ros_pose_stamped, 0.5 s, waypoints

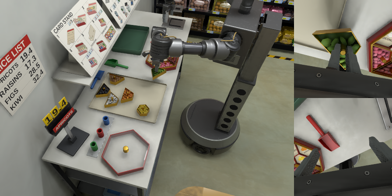R 589 -241 203, 0 0 -100, -17 -98 0, 110. L 471 270 122, -1 0 -100, 24 -97 0, 13. Base. Camera 69 1313 1186, 26 -57 -78, -91 -41 -1
right_pose: {position: {x: 0.5893, y: -0.2411, z: 0.2033}, orientation: {x: -0.996, y: 0.088, z: -0.001, w: 0.000}}
right_gripper: {position: 0.1100}
left_pose: {position: {x: 0.4709, y: 0.2704, z: 0.1221}, orientation: {x: -0.993, y: -0.120, z: 0.004, w: 0.001}}
left_gripper: {position: 0.0132}
base: {forward: 0.0000, left: 0.0000, turn_left: 0.000}

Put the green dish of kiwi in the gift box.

right_pose: {position: {x: 0.5891, y: -0.2408, z: 0.2035}, orientation: {x: -0.996, y: 0.088, z: -0.002, w: 0.000}}
left_pose: {position: {x: 0.4751, y: 0.1778, z: 0.1221}, orientation: {x: -0.901, y: -0.434, z: 0.004, w: 0.002}}
left_gripper: {position: 0.0000}
